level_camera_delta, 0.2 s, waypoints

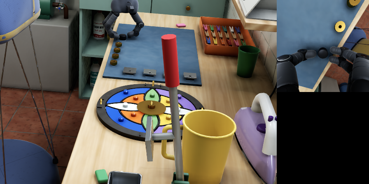R -19 664 1766, -1 100 0, -96 -1 -29, 37, tips 0 -30 159, 15 29 160, -15 29 160. Base. Camera 1522, 3 46 89, 100 -7 0

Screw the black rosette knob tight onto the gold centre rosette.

R500500500500500500489t500506500i500495500m500495500
